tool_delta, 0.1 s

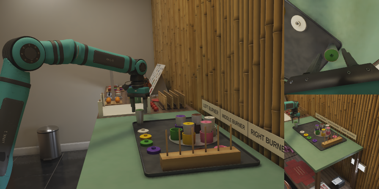R -32 287 1303, 0 100 0, -83 0 56, 63. Base. Camera 1168, -1 15 99, 100 6 0

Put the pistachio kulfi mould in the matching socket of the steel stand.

R500500508500500500500 B500500500
